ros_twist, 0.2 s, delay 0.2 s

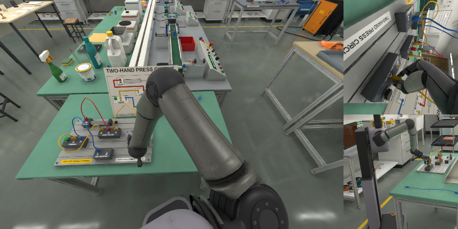R 492 -18 63, 44 -50 -75, 72 70 -4, 0, tips 13 32 103, 13 52 105, 6 38 53, -8 37 47. Base. Camera 117 -33 669, 56 -27 -79, -44 -90 0

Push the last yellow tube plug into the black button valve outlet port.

twist: {linear: {x: 0.008, y: 0.007, z: 0.017}, angular: {x: 0.00, y: 0.00, z: 0.00}}
gripper: {position: 0.000}
thumb: {thumb_x: -0.014, thumb_y: -0.052, thumb_z: 0.034}
index: {index_x: -0.014, index_y: 0.056, index_z: 0.038}
middle: {middle_x: 0.000, middle_y: 0.000, middle_z: 0.000}
ring: {ring_x: 0.000, ring_y: 0.000, ring_z: 0.000}
cmd_vel: {linear: {x: 0.000, y: 0.000}, angular: {z: 0.00}}
